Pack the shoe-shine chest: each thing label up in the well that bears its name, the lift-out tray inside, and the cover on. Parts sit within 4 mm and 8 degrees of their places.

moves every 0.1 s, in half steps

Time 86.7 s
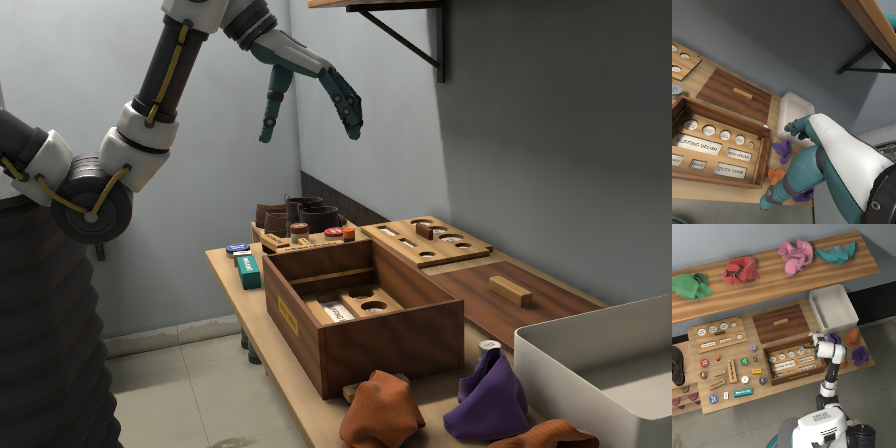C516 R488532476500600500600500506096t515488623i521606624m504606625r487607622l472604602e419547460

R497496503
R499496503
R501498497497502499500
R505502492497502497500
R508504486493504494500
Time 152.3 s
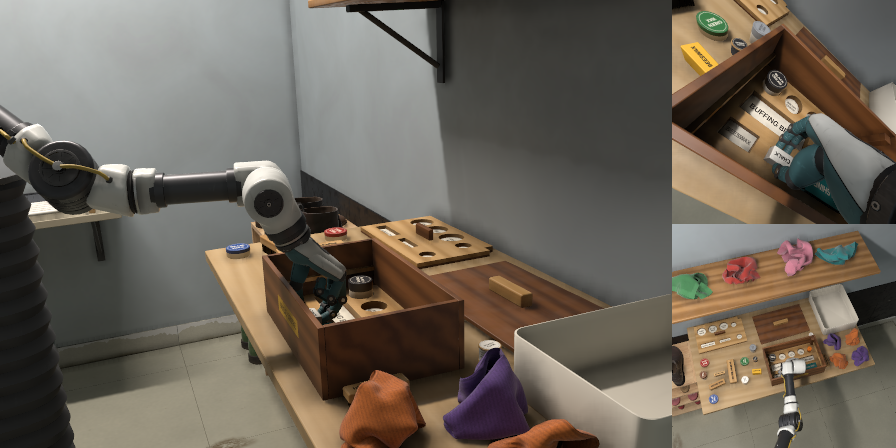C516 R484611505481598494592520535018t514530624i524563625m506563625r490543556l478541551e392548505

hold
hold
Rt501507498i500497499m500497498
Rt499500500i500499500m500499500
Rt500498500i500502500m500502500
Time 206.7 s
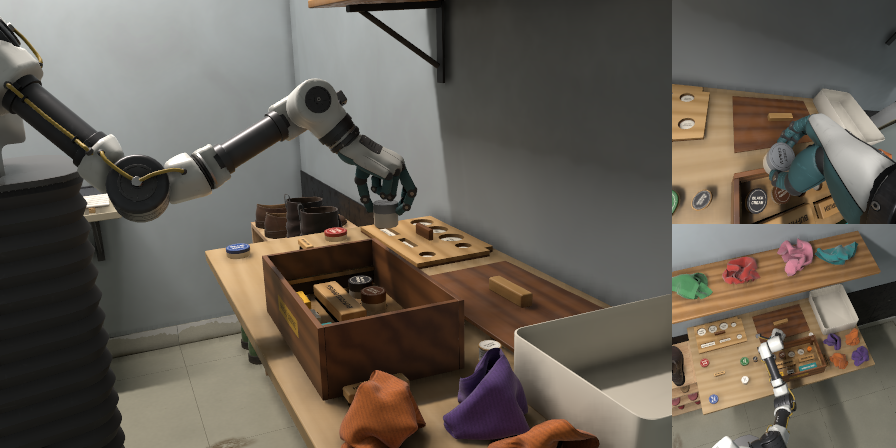C516 R517575531506598520596500472037t515520624i524572626m507572625r490542556l478542551e416556510

R488506400499530503500
R489518402498530501500
R488538417500526500500
R490560433500520500500
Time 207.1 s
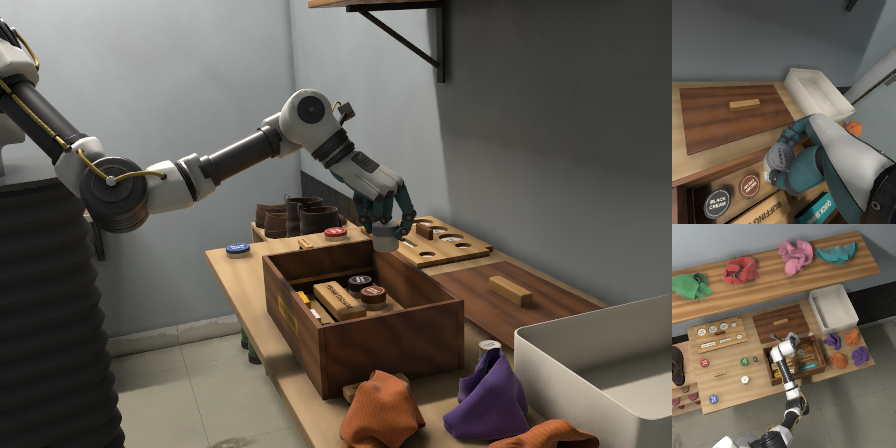C516 R515580510510598519587501451037t515520624i524572626m507572625r490543556l478541551e412555496

R493576458500514500500
R495586481
R496584495
R498566501
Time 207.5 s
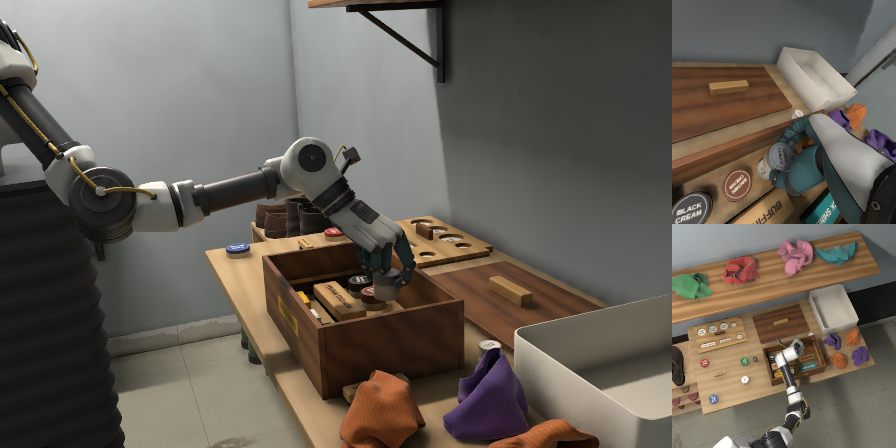C516 R514598504510598518584501446037t515520624i524572626m507572625r490543556l478541551e408559496

R496544501
R496516501
hold
hold
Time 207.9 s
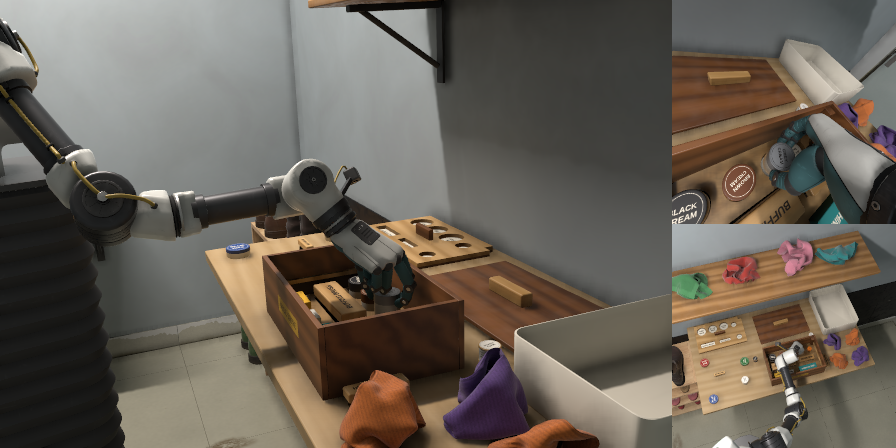C516 R514605504511598518584501446037t515520624i524572626m507572625r490543556l478541551e407560498

hold
R498496501
R498496501499500498500
R498498501
R496500501499500498500
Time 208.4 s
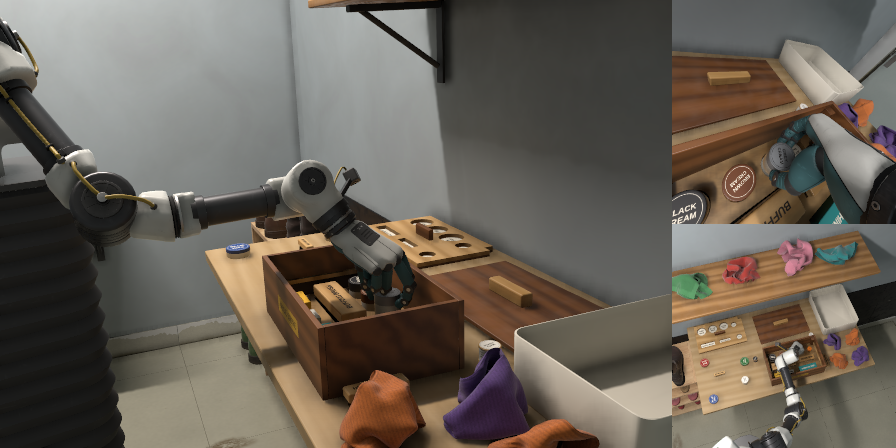C516 R514605504511598518584500446037t515520624i524572626m507572625r490543556l478541551e407560498

R498502501
R498504501
R498506501
R496510501
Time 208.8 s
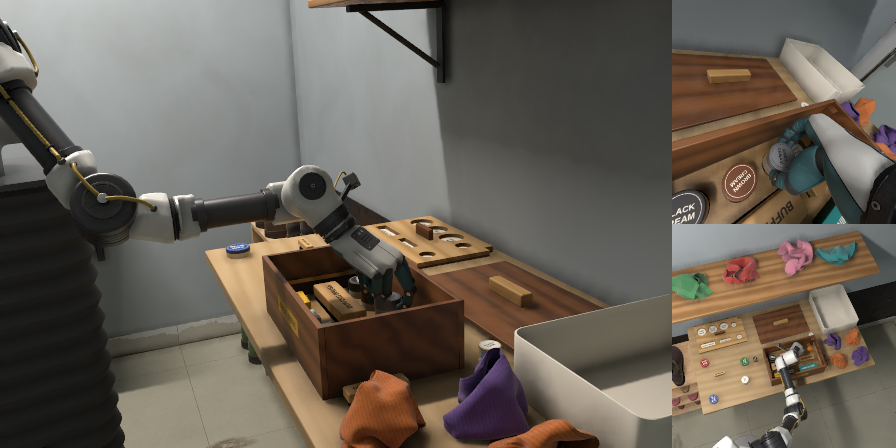C516 R514607504512598518584500446037t515520624i524572626m507572625r490543556l478541551e407561499

R496510501
R498508501
R498506501
R498502501
